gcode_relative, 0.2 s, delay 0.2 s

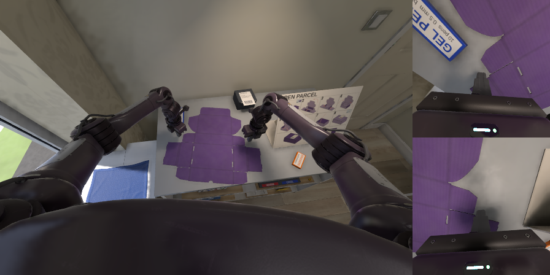R 561 -204 824, 0 0 -100, 32 -95 0, 0. L 563 194 825, 0 0 -100, -63 -78 0, 0. Base. Camera 126 5 1537, 52 4 -86, 8 -100 0

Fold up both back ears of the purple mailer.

T1 G91 G1 X-0.4 Y0.2 Z-8.5 A0.0 B0.2 C-7.2 S0.3
T2 G91 G1 X-0.2 Y-0.2 Z-8.9 A0.0 B0.1 C13.3 S0.0
